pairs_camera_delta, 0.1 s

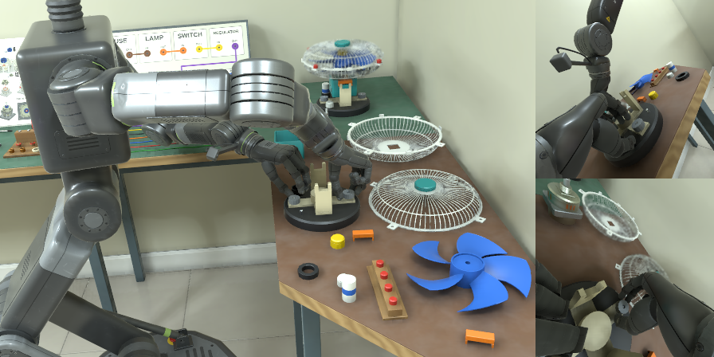R 182 29 1283, 7 88 47, 83 -31 47, 28, tips 15 25 124, 24 68 125, 6 69 125, -10 40 66, -22 39 59. L 64 26 1301, 52 85 7, -61 31 73, 29, tips 15 -25 124, 24 -69 125, 6 -69 126, -10 -40 66, -21 -39 60. Camera 688, -7 -88 -47

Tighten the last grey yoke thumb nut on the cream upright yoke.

R: position x=+2 y=+0 z=+0 rotation rx=-0.3 ry=-9.0 rz=-4.5 grip=-1 thumb thumb_x=+0 thumb_y=+0 thumb_z=+0 index index_x=+0 index_y=+0 index_z=+0 middle middle_x=+0 middle_y=+0 middle_z=+0 ring ring_x=+0 ring_y=+0 ring_z=+0 little little_x=+0 little_y=+0 little_z=+0 | L: position x=-1 y=+8 z=+4 rotation rx=+0.0 ry=-0.3 rz=+0.4 grip=+17 thumb thumb_x=+4 thumb_y=+17 thumb_z=+1 index index_x=+0 index_y=+0 index_z=+0 middle middle_x=+0 middle_y=+0 middle_z=+0 ring ring_x=+0 ring_y=+0 ring_z=-1 little little_x=+0 little_y=+0 little_z=+0
